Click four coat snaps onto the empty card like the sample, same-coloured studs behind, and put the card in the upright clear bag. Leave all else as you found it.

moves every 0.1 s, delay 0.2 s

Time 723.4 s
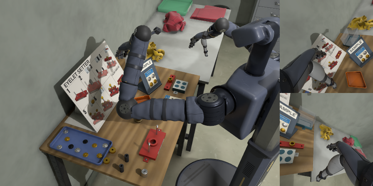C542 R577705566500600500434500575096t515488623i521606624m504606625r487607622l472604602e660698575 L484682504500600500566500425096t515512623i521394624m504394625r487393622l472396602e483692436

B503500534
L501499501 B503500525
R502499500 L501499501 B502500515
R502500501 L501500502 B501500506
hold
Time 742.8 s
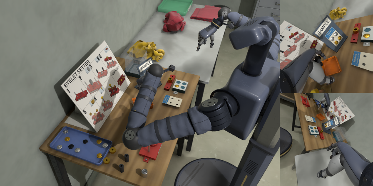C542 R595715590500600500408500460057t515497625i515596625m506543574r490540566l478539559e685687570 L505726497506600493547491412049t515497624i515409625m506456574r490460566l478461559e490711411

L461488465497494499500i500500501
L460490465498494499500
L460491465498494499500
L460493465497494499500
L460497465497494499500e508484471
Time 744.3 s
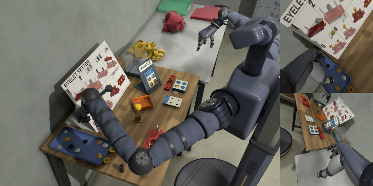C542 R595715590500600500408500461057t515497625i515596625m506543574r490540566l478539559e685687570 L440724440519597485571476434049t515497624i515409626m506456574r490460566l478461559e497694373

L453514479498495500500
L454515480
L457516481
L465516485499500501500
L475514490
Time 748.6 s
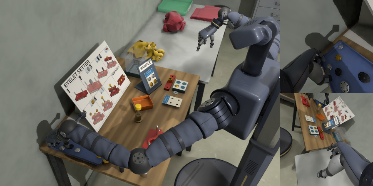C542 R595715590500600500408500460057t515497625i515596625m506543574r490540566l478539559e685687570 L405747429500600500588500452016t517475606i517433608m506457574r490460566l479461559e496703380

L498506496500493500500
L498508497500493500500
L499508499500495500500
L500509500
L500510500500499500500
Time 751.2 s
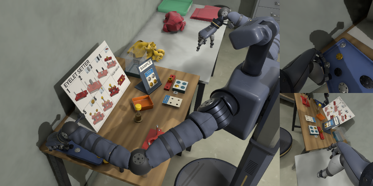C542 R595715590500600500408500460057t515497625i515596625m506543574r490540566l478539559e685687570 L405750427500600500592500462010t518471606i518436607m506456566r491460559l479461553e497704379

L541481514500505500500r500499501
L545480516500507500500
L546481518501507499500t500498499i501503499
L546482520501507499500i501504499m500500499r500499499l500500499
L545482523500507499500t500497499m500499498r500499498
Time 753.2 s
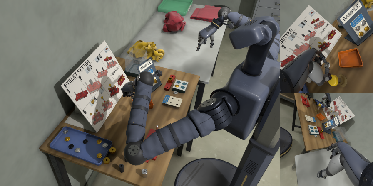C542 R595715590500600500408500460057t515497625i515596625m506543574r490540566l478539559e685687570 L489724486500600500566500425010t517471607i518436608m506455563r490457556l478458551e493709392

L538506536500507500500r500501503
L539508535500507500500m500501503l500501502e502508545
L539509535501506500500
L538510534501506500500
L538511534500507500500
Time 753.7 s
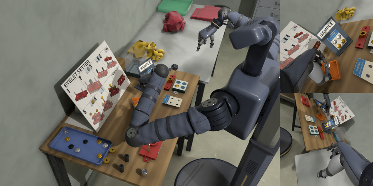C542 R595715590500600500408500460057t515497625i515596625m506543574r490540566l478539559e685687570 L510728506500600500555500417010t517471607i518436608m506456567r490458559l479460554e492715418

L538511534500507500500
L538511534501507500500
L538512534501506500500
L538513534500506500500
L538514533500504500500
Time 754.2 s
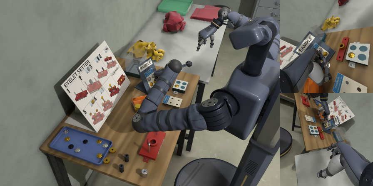C542 R595715590500600500408500460057t515497625i515596625m506543574r490540566l478539559e685687570 L531734525500600500545500411009t517471607i518436608m506456567r490458560l478460554e499720441

L537514532i501504499r500500501e523503533
L532514528t500497498i501504498r499500500e521502528
L525513522t500496498i501505498m500499499r500500499l500500499e518503520
L516512514m500499498r500500498
L506510505r500499498l500499498
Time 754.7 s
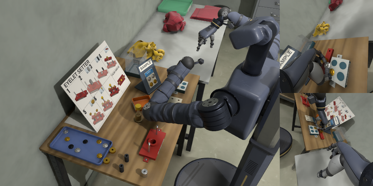C542 R595715590500600500408500460057t515497625i515596625m506543574r490540566l478539559e685687570 L548741540500600499541500409009t517471607i518436608m506456567r490458560l478460554e510722460

L501508500t500498499i500504499r500500499l501499499
L499505499m500500501r500500501l501500501
L499503500
Lm500501502
hold
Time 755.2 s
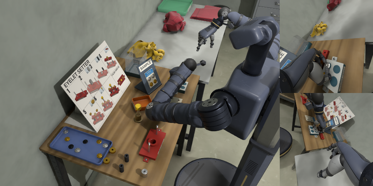C542 R595715590500600500408500460057t515497625i515596625m506543574r490540566l478539559e685687570 L552746544500600500541500409010t517471607i518436608m506455566r490458559l479459553e514724462

hold
L500502500
L500504500
L500504500
hold
L500501499
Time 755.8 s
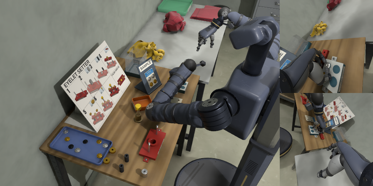C542 R595715590500600500408500460057t515497625i515596625m506543574r490540566l478539559e685687570 L552747544500600500541500409009t517471607i518436608m506456567r490458559l479459554e514725461

hold
hold
L500500500500498500500t500499499i501503498r500500501l500500501
L500500500500497500500t500499500i500501500r500500501l500500501
L500499500t500501500i500499500r500500499l500500499
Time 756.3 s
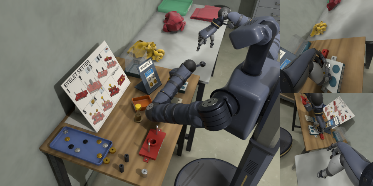C542 R595715590500600500408500460057t515497625i515596625m506543574r490540566l478539559e685687570 L552748544500600500541500409009t517471607i518436608m506456567r490458559l479459554e514725461

L500497500500499500500t500502500i500498500r500500499l500500499
L500493500t500504500i500496500
L498490498t499509500i499490499m500500503r500500502l500500502
L489489488t498514505i497483505m500500505r500502503l501501504
L478488478t498517513i498478516m500500505r500502504
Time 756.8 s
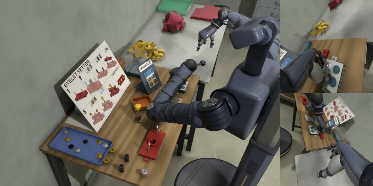C542 R595715590500600500408500460057t515497625i515596625m506543574r490540566l478539559e685687570 L552747544500600500544500410011t517472607i518435608m506456567r490458559l478459554e515725462

L470486469499499499500t499523517i499475517m500500504r500502503l501501503
L499498498500500500500t501526511i500476508r500500502l500500502
Lt503520504r500500502l500500502
L499499499t500510499
Lt498504499r500500502
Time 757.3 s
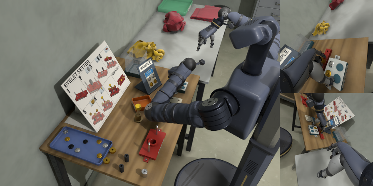C542 R596715590500600500408500461057t515497625i515596625m506543574r490540566l478539559e685687570 L550744542500600500543500410058t516501624i515400625m506457574r490460564l479461558e513724460

hold
hold
Lt500501500
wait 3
L499493499
L499486499
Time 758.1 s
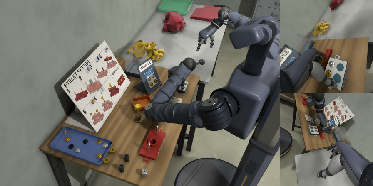C542 R595715590500600500408500460057t515497625i515596625m506543574r490540566l478539559e685687570 L550743542500600500543500410071t515513623i515398625m506457574r490460566l479461560e513724460

L501482500
L501484500e495487506
L501490500e495489504
Le498495501
L500499500
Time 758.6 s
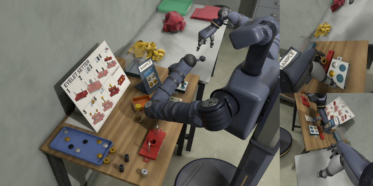C542 R595715590500600500408500460057t515497625i515596625m506543574r490540566l478539559e685687570 L550737541500600500543500410070t515513623i515398625m506457574r490460566l479461560e512720463

hold
hold
Le490486500
L500500500e482471501
Le481464501
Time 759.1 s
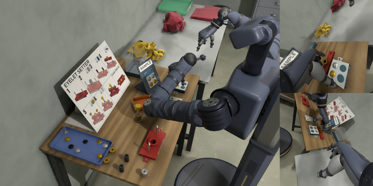C542 R595715590500600500408500460057t515497625i515596625m506543574r490540566l478539559e685686570 L550736542500600500543500410070t515513623i515398625m506457574r490460566l479461560e511719463

Le484463501
Le486461501
Le489462501
Le492460502
Le495465502
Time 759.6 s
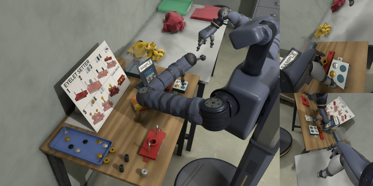C542 R595715590500600500408500461057t515497625i515596625m506543574r490540566l478539559e685687570 L550736542499600500544501410070t515513623i515398625m506457574r490460566l479461560e503701464

L500500499
hold
L500500500
hold
hold
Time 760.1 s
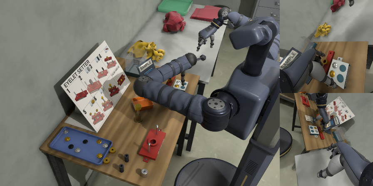C542 R595715590500600500408500460057t515497625i515596625m506543574r490540566l478539559e685687570 L550736542500600500544500410070t515513623i515398625m506457574r490460566l479461560e500688464

L492497491e493497490
L483495481e485493479
L473492471500499499500
L467491465499498499500
L463489463498498499500
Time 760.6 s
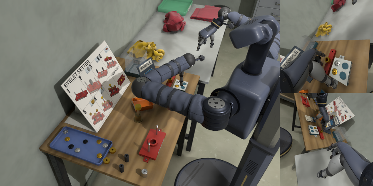C542 R595715590500600500408500460057t515497625i515596625m506543574r490540566l478539559e685686570 L546735538500600500544501410070t515513623i515398625m506457574r490460566l479461560e497686460

L463489462498498499500e480491449
L464489462498498499500e484491448
L464489462498498499500e488491447
L464490462498498499500
L464490462498498499500
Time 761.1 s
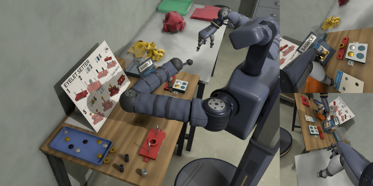C542 R595715590500600500408500460057t515497625i515596625m506543574r490540566l478539559e685687570 L529730520501600499547498412070t515513623i515398625m506457574r490460566l479461560e486683434

L464490462498498500500
L464491461498498500500
L464492461498498499500e508495445
L464493461498498499500e512495446
L465494460498497499500e515497450
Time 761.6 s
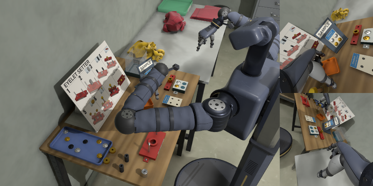C542 R595715590500600500408500460057t515497625i515596625m506543574r490540566l478539559e685687570 L508724497503600495550494414070t515513623i515398625m506457574r490460566l479461560e485681404

L466496459e519498453
L466499458498498499500
L468503457498498499500
L470508457498498499500
L472511456499497499500
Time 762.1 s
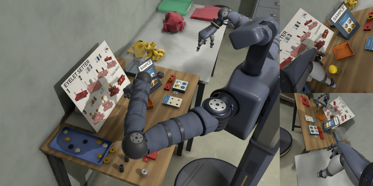C542 R595715590500600500408500460057t515497625i515596625m506543574r490540566l478539559e685687570 L489722474506600493553491416070t515513623i515398625m506457574r490460566l479461560e494679377

L473513456498497499500
L472514456498498500500
L471515457498498500500
L471515458499498499500
L472515459499499499500
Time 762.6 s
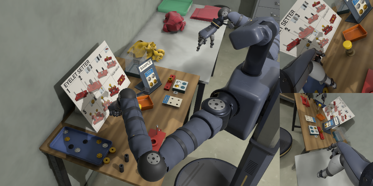C542 R595715590500600500408500460057t515497625i515596625m506543574r490540566l478539559e685687570 L474727450507599490557488419070t515513623i515398625m506457574r490460566l479461560e507680358

L474517461499499500500
L479517468
L485515477
L492513488
L498511497
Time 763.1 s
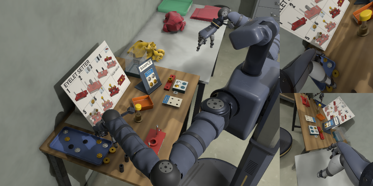C542 R595715590500600500408500460057t515497625i515596625m506543574r490540566l478539559e685687570 L461735431509599489559486420070t515513623i515398625m506457574r490460566l479461560e516679351

L501507501
L501503501
L500501500
hold
hold
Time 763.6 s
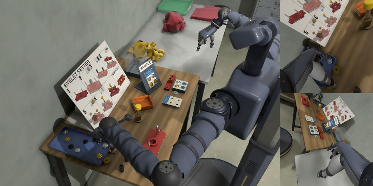C542 R595715590500600500408500460057t515497625i515596625m506543574r490540566l478539559e685687570 L458741426509599489559486420070t515513623i515398625m506457574r490460566l479461560e517679350

hold
L499506501
L498511502
L499511501
L499508500
L500505500
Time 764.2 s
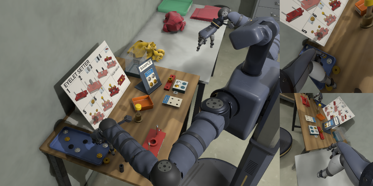C542 R595715590500600500408500460057t515497625i515596625m506543574r490540566l478539559e685687570 L458744427509599489559486420070t515513623i515398625m506457574r490460566l479461560e516679351

L500502500
L497501500
L494501501i500496499
L492501501i500495498
L492501501
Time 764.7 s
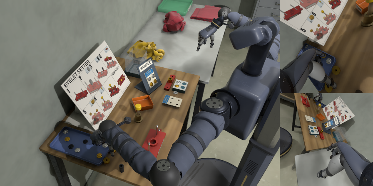C542 R595715590500600500408500460057t515497625i515596625m506543574r490540566l478539559e685687570 L457746427508599489559486420071t515513623i515398625m506457574r490460566l479461560e515680351

L492501501i501497499
L493501501
L496500501
L498500500i500501500
Li500502501
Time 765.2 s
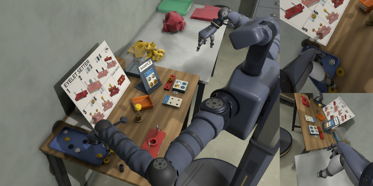C542 R595715590500600500408500460057t515497625i515596625m506543574r490540566l478539559e685687570 L453746427508599489559486420074t515513623i516391623m506457574r490460566l479461560e513680353

hold
L500500500t500497501i499510503
L501497500t500488501i499513502
L501493500
L498494502501496501500t500488501i500511498
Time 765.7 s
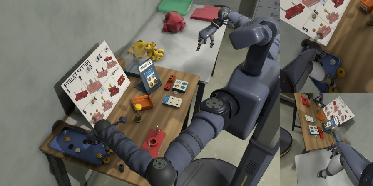C542 R595715590500600500408500460057t515497625i515596625m506543574r490540566l478539559e685687570 L452746427508599489559486420070t515511623i515397624m506457574r490460566l479461560e512680354

L495497505501490502500t500491497i500512489
L493500508501486502500t500489491i501514484
L491500510502485503500t500488484i501511485
L490501509502484503500t501491485i502510492
L491501509502483503500t501489490i501510497
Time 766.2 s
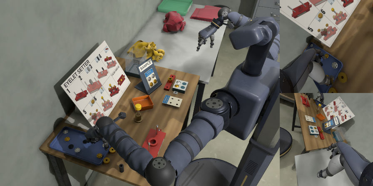C542 R595715590500600500408500460057t515497625i515596625m506543574r490540566l478539559e685687570 L450744430508599492571489430038t515491620i516420613m506457574r490460566l479461560e512680354

L491500509502483503500t501491496i500503499
L491500509502483503500t500496498i500501499m500500499r500500499l500500499
L491501509502483503500i500502500m500500501r499500500l500501500
L491501509502484503500t500499500
L492501507502487503500t500498500m500500501l500500501
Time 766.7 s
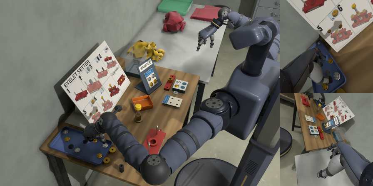C542 R595715590500600500408500460057t515497625i515596625m506543574r490540566l478539559e685687570 L445744435504600497589496455022t516479606i517428607m506457574r490460566l479461559e508681357

L494501506501490502500t500497500
L497504503500494501500t500499500i500501500
L500508501t501497499i501504499m500500498r500499498l500500498
L501507500t501500500i500501500m500500499r501500500l501500500
L500504500t500497499i500503499m500500499r501500499l500500499
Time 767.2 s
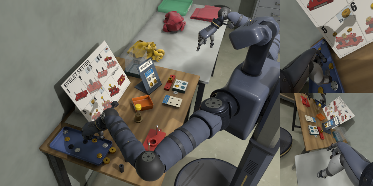C542 R595715590500600500408500460057t515497625i515596625m506543574r490540566l478539559e685687570 L442746438500600500596500473018t516477606i517431608m506457575r490460566l479461560e504683362

Lt500499501i499498501m500500501r500500501l500500501
hold
hold
L499506501e497498502
L498512503e495499505
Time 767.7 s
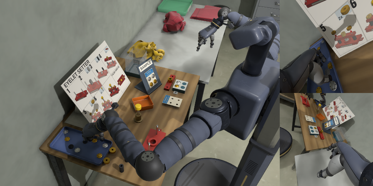C542 R595715590500600500408500460057t515497625i515596625m506543574r490540566l478539559e685687570 L442748438500600500596500473015t517475607i517432608m506457574r490460566l478461560e504683362

L498513503501500500500
L499512501
L500508499
hold
L501503500
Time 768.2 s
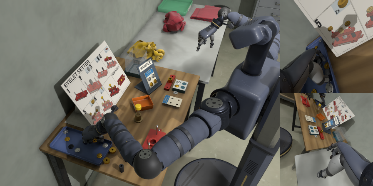C542 R595715590500600500408500460057t515497625i515596625m506543574r490540566l478539559e685687570 L441753439500600500596500473016t517475607i517431608m506457574r490460566l478461560e503684364

hold
Lt500500499
hold
Lt501496500i501504501
hold
Li500504501
Lt500497500i500505500
hold
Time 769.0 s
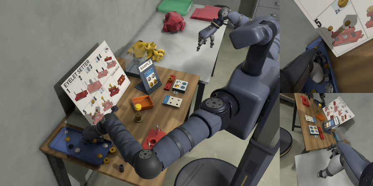C542 R595715590500600500408500460057t515497625i515596625m506543574r490540566l478539559e685687570 L441753439500600501596500473012t517472606i518434607m506457574r490460566l478461560e503684364

Lt500502500i500501500
Lt500499499i500503499m500500499r500500499l501500499
Lt500497498i501504498m500500497r500500497l501500497
L501502499
L501500499t500496499i501505499m500500497r500500497
L500497499m500500497r500500497l501500497
L500491500m500500497
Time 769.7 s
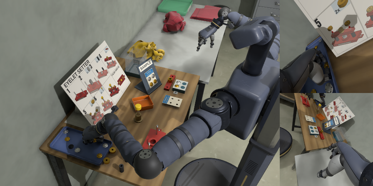C542 R595715590500600500408500460057t515497625i515596625m506543574r490540566l478539559e685687570 L441753439500600501596500473010t518471606i518436607m506457572r490460563l479461557e503684364

L502486501t500496498m500500497r500500497
L511482507500501500500m500500497r500499497l500500498
L521480515500503500500
L530477523500506500500m500500497r500499497l500500498
L535474528500508500500
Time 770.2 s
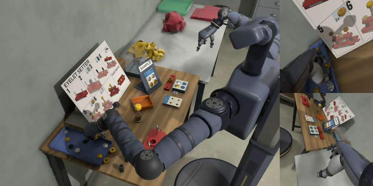C542 R595715590500600500408500460057t515497625i515596625m506543574r490540566l478539559e685687570 L444747441500600501596500472009t518471607i518436608m506457567r490460559l479461554e504683363

L538474532500510500500
L538476533499511500500m500499498r500499499l500499499
L536477535500510499500
Re501500500 L535479537500510499500e484495522
L535482539500510500500m500499499r499499499l500499499
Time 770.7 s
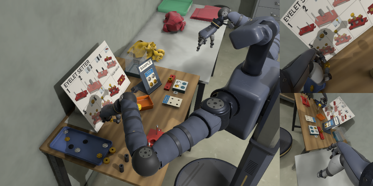C542 R595715590500600500408500460057t515497625i515596625m506543574r490540566l478539559e685687570 L463733457500600500590500456010t518471607i518436608m506456564r490459557l479460552e501682365

L534484541500510500500
L535488541500511499500t500497499r500499499
L536491540500511499500t500498499i500504498m500500501r500499500
L539496539500510500500t500499499i500503498m500501502r500500502l501500502e483498541
L541499538500510500500m500501504r500501503e487497544
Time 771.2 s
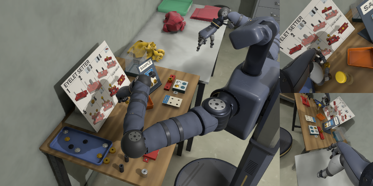C542 R595715590500600500408500460057t515497625i515596625m506543574r490540566l478539559e685687570 L482725479500600500580500439010t518471607i518436608m506455563r490458556l478459551e492680381

L542502536500510500500r500501503l501501503e488500544
L543505534501510499500m500500503e492501545
L544507532501510499500
L545509531500510500500
L546511530500511500500
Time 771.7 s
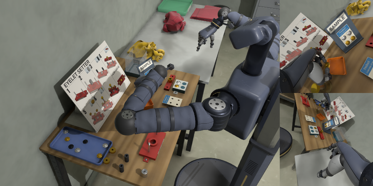C542 R595715590500600500408500460057t515497625i515596625m506543574r490540566l478539559e685686570 L505726499500600500567500426010t518471607i518436608m506456567r490458559l479460554e485680405

L545512530501511500500e504505548
L545513528501510499500
L545514527500510500500
L546515527500510500500
L546515528501509500500
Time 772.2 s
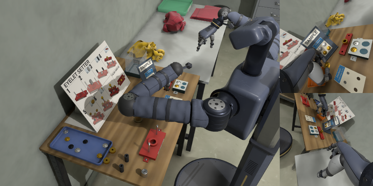C542 R595715590500600500408500461057t515497625i515596625m506543574r490540566l478539559e685687570 L529732515501600500551500414010t518471607i518436608m506456567r490458559l479460554e486683431

L544516527501507500500e521509546
L541516525r500500501
L534515520500501499500t500498499i501504499
L525513515m500500499r500500499
L513512507t500499499i501503499r500500499
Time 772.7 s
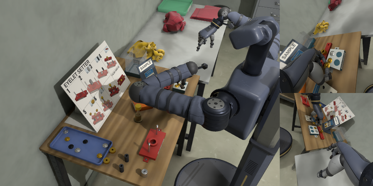C542 R595715590500600500408500460057t515497625i515596625m506543574r490540566l478539559e685687570 L553741530500600500540500409010t518471607i518436608m506456567r490458560l479460554e495689457

L504510502m500501500r499500500
L500506500r500500501
L499503500m500500501
hold
L500501499
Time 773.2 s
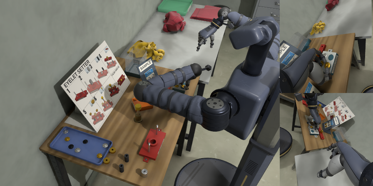C542 R595715590500600500408500460057t515497625i515596625m506543574r490540566l478539559e685687570 L557746533501600500540500409010t518471607i518436608m506456567r490459560l479460554e500694463

hold
hold
hold
L499502500
L498504500
L499504499
